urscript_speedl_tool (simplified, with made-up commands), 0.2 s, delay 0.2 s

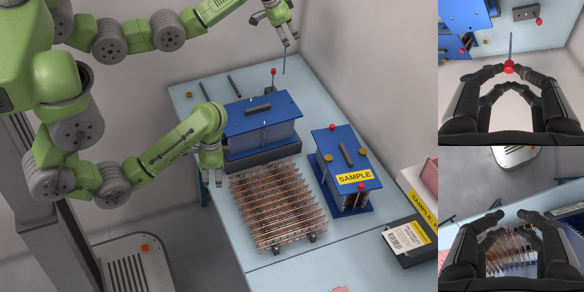R -52 1126 845, 0 100 -1, -2 1 100, 21, tips 18 -18 147, 18 18 146, -18 18 146, -18 -18 147. L 200 929 1249, 42 90 6, -16 0 99, 12, tips 19 10 146, 18 -18 146, -18 -4 146, -18 6 146. Base. Camera 1278, -2 76 65, 100 3 0

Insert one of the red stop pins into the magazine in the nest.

right: speedl(in_tool([0.000, -0.002, 0.000, 0.00, 0.00, 0.00]), a=5)
right: rq_move(212)
right: set_thumb([0.000, 0.000, 0.000])
right: set_index([0.000, 0.000, 0.000])
right: set_middle([0.000, 0.000, 0.000])
right: set_ring([0.000, 0.000, 0.000])
left: speedl(in_tool([0.003, -0.226, -0.003, 0.00, 0.00, 0.00]), a=5)
left: rq_move(255)
left: set_thumb([0.000, 0.000, 0.000])
left: set_index([0.000, 0.000, 0.000])
left: set_middle([0.000, 0.000, 0.000])
left: set_ring([0.000, 0.000, 0.000])
set_base([0.000, 0.000, 0.00])
